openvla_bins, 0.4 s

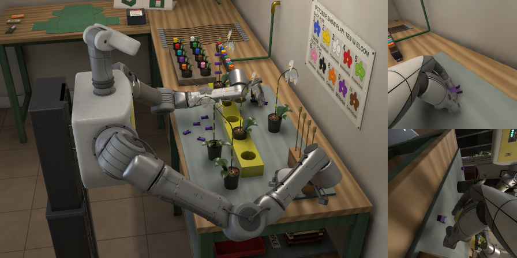R 319 198 1745, 5 21 98, -100 -2 5, 15, tips 16 29 122, 18 72 123, 7 47 81, -11 43 72. L 322 -117 2281, 47 79 40, -22 54 -81, 0, tips 18 -39 121, 19 -63 122, 7 -47 78, -11 -44 69. Base. Camera 1163, -2 -84 -54

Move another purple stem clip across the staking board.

128 128 128 128 128 128 36 128 128 128 128 128 128 128 128 128 128 128 128 118 108 109 132 125 125 0 127 131 130 127 125 131 128 128 125 128 128 125 128 128 128
